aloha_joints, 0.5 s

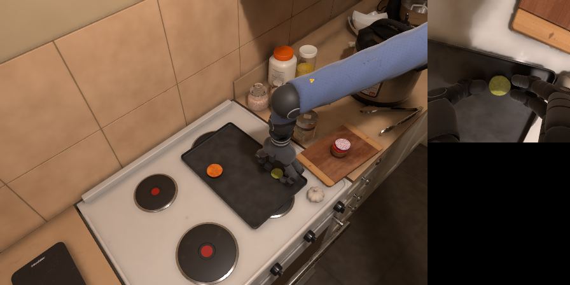R joints 114 42 -123 109 -70 11 -33, 734 -269 921, 0 0 -100, -99 -14 0, 44, tips 0 -34 159, 15 32 160, -15 33 160. Torso joints 651. Base. Camera 370 253 1836, 52 -39 -76, -68 -73 -10
[1.998, 0.729, -2.138, 1.907, -1.215, 0.200, -0.581, 0.29, 0.000, -0.034, 0.159, 0.015, 0.032, 0.160, -0.015, 0.033, 0.160, 0.651, 0.000, 0.000, 0.000]

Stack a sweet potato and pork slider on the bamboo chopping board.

[1.994, 0.731, -2.138, 1.908, -1.213, 0.194, -0.582, 0.29, 0.000, -0.034, 0.159, 0.015, 0.033, 0.160, -0.015, 0.033, 0.160, 0.651, 0.000, 0.000, 0.000]
